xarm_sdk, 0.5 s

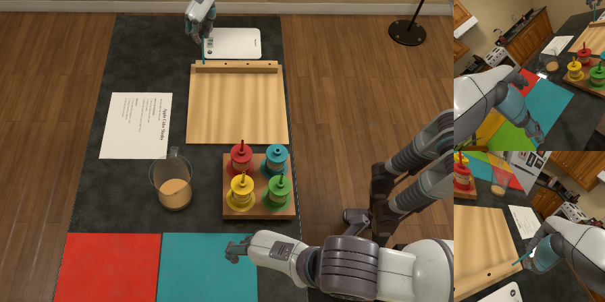R 868 -158 166, 0 0 -100, 62 79 0, 6, tips 22 39 153, 24 76 155, 8 55 92. L 598 638 296, -1 -1 -100, -95 32 0, 119, tips 21 14 152, 30 -130 154, 6 -130 154. Base. Camera 660 901 1125, 6 -54 -84, -99 -12 1
right.set_servo_cartesian([868.0, -158.4, 165.7, 179.8, 0.0, 141.7])
right.set_gripper_position(43)
right.move_thumb(21.7, 38.9, 152.7)
right.move_index(23.7, 75.7, 154.6)
right.move_middle(8.4, 54.9, 91.9)
left.set_servo_cartesian([598.4, 638.5, 296.4, 179.8, -0.4, -108.4])
left.set_gripper_position(850)
left.move_thumb(21.4, 13.5, 151.9)
left.move_index(29.9, -129.6, 153.6)
left.move_middle(5.8, -130.1, 154.5)
base.move(0.0, 0.0, 0.0)

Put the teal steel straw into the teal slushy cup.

right.set_servo_cartesian([868.0, -158.4, 160.7, 179.7, 0.1, 141.7])
right.set_gripper_position(29)
right.move_thumb(21.8, 41.0, 152.6)
right.move_index(23.8, 73.4, 154.6)
right.move_middle(8.4, 54.5, 93.2)
left.set_servo_cartesian([597.9, 638.7, 296.4, 179.8, -0.4, -108.4])
